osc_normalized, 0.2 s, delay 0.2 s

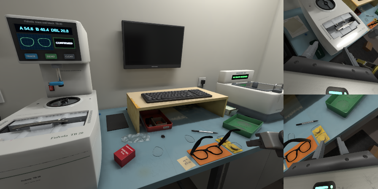R 323 -580 67, 64 -29 -71, -43 -90 -2, 40. L 430 314 274, 51 -54 -67, -73 -68 0, 80. Base. Head -20 17. Camera 128 -32 384, 90 -33 -29, -34 -94 0

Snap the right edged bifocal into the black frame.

[0.078, -0.008, -0.022, 0.208, 0.129, -0.345, 0.21, 0.000, 0.000, 0.000, 0.000, 0.000, 0.000, -0.45, 0.000, 0.000, 0.000, 0.000, 0.000]
